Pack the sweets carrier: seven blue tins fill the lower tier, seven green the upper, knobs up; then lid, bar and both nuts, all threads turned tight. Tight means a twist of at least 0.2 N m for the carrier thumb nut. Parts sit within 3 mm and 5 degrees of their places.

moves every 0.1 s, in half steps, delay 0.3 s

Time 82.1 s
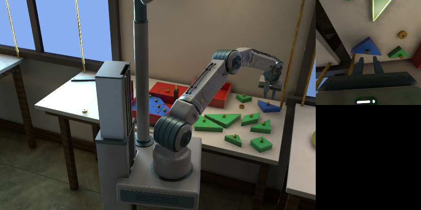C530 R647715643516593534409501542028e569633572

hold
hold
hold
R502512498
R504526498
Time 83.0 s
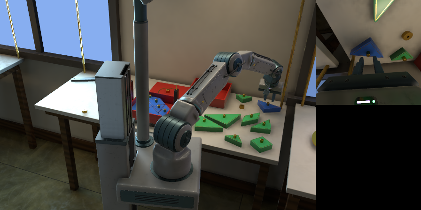C530 R648719644517592535409501542028e571636573

R500508500
hold
hold
hold
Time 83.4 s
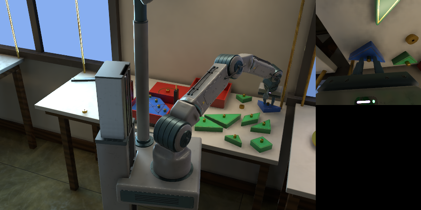C530 R648724644517592535409501542028e572638573

R500500500500500500472
hold
hold
hold
hold
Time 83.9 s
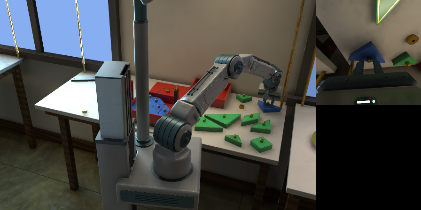C530 R648724644517592535409501542014e572639573

hold
R498474500
R488450501
R455428509e457444504
R422424518e433428505
R393434527e419424504
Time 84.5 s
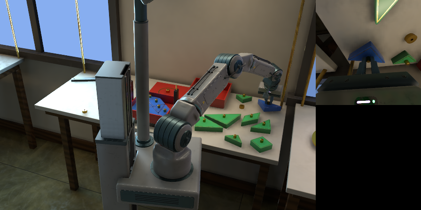C530 R647721644517592535409501542013e572638573

R378450527e413430503
R370464531
R368470530
R368474528
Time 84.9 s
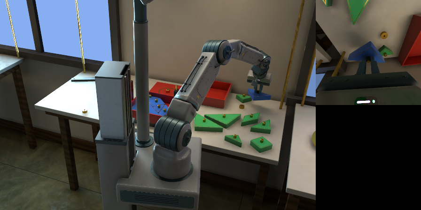C530 R629707648517592535409501542013e559624573

R369474526500496500500
R367476522500478500500e437464485
R367476518500454502500e460466476
R376478513500430502500
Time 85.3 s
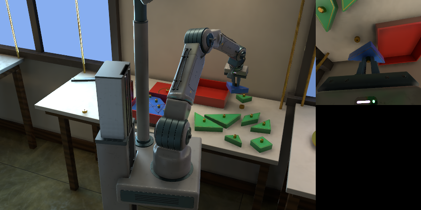C530 R601701655517592535409501542013e540612573

R385480506500412500500
R398482497500406500500
R406482492500404502500
R413482489500404502500
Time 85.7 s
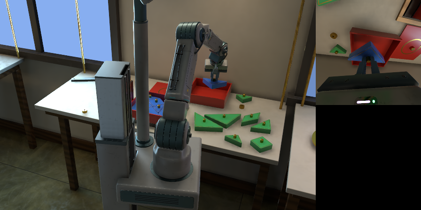C530 R573696659502592539400501504013e531604568

R416484481500404500500e518506502
R418484473500406500500e509508507
R421486468500406502500e507510511
R426488462500406502500
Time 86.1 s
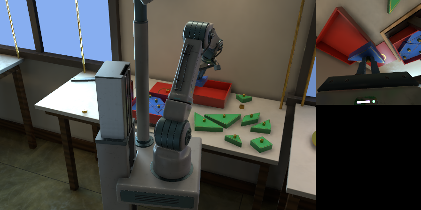C530 R552692658476592530422501437013e537602564

R424492458500406500500
R420500455500406500500
R422514454498406500500
R434542459498414500500
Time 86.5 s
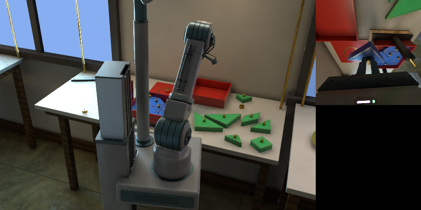C530 R535690651462592507482501402013e538604566

R449566468500426500500e484528535
R470566481500454502500
R489548493500480500500
R500524498
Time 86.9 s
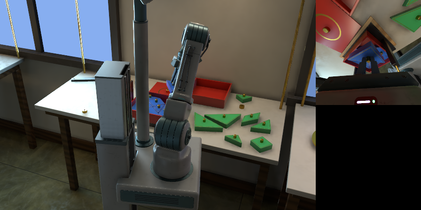C530 R519696642466592482547500412013e536607570

hold
hold
hold
hold
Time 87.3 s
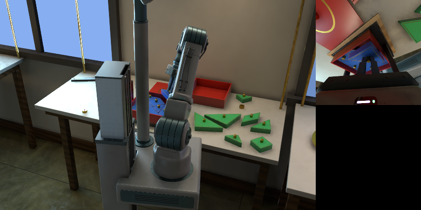C530 R517705640470592476560500420013e535611575

R500504500
R500510502
R500520502
R500526500
R498526500
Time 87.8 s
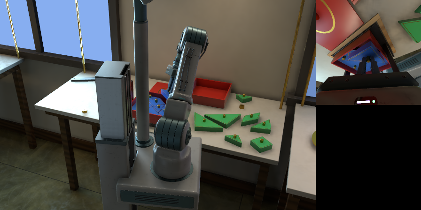C530 R517705640469592477560500420013e535611575

R500520500
R500510500
hold
hold
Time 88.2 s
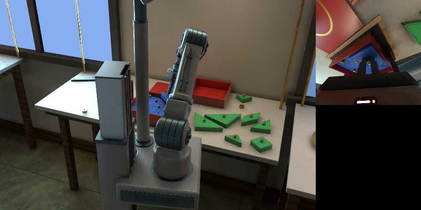C530 R517711640469592477560500420013e536614577

hold
R500502500500498502500
R500504500
R500506500
R498508498
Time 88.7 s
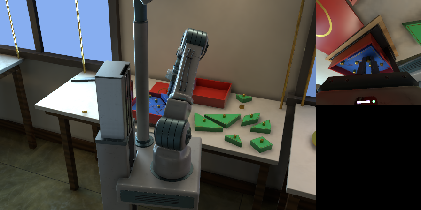C530 R517712640469592477560500420013e536614577

R498512498
R500512500
R500510500
R500510500
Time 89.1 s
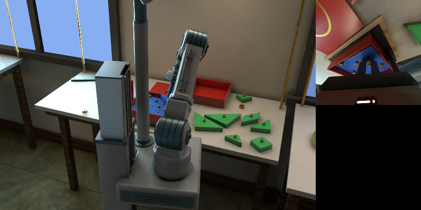C530 R517713640469592476561500421013e537615578

R500510498
R500510498
R500510498
R500512500
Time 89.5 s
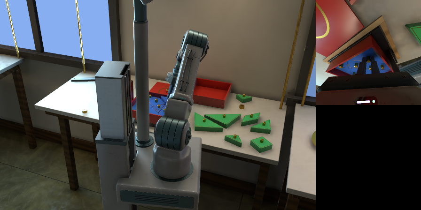C530 R516716640469592476561500421013e537616579

R500512500
R500508500
hold
hold
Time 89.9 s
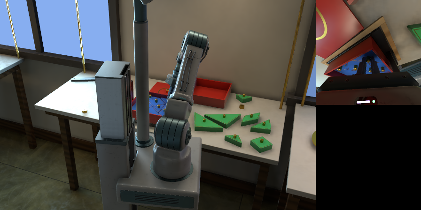C530 R517719640469592476561500421013e537617579

R500500500500500500515
hold
hold
hold
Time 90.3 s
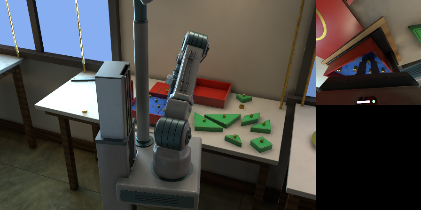C530 R517719640469592476561500421015e537618580

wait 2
R502478498
R506454497e492476483
R525426493502500496500
R550412487507500493500
R581418478509500489500
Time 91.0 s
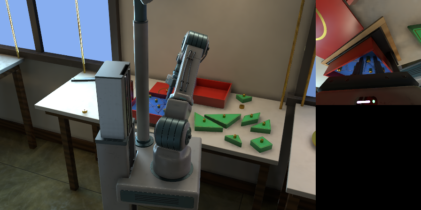C530 R517718640469592476561500421028e537617579

R600434468510500485500
R596440450512500483500
R582440430512500483500
R560440412514500483500
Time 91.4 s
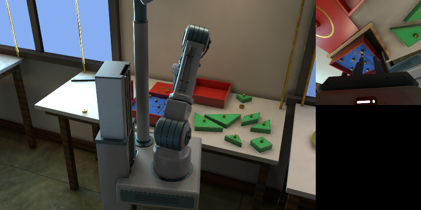C530 R527701637474594481561501421028e538607570

R541442402514500483500e455430389
R525440394512500483500
R517442393510500483500
R513454397507500487500
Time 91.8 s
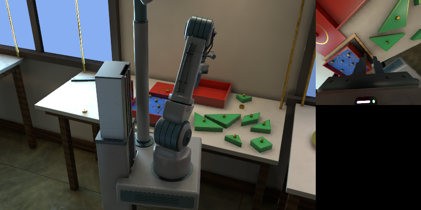C530 R545688623485598490561501420028e537593551

R508466404505500490500
R505486432503500494500
R504502460
R502506484500500500500
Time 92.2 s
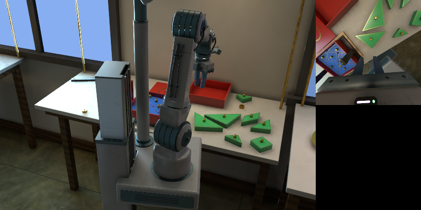C530 R549676600497600498561500420028e523582525

R501504494
hold
hold
hold
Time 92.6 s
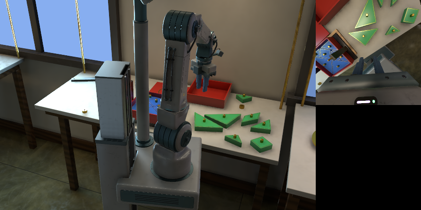C530 R550675590500600500561500420028e517580516

B499500505
B497500513
B494500525
R498498502 B492500535
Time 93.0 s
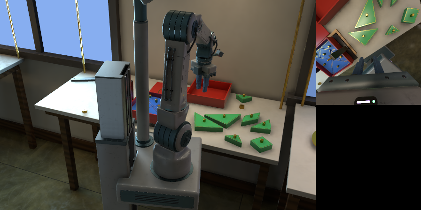C530 R550675590500600500561500420028e517580516

B490500544
B488499551
R498500500500498498500 B486499558
B485499565
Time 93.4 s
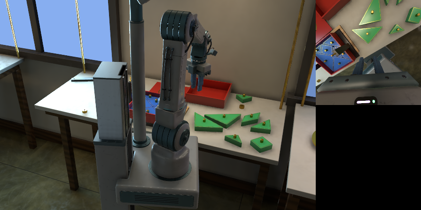C530 R542675593500600500565500424028e515580518

R498500500500500500500 B484499570
B482499575
B481499578
B481498581
